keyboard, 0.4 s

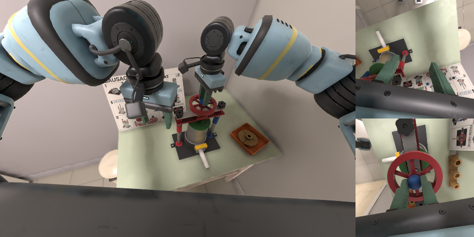R 99 305 345, 0 100 0, -32 0 95, 24. L -60 264 208, 1 100 0, -97 1 26, 61. Base. Camera 616, 0 77 64, 100 0 0

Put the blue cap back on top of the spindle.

R> f5 x23
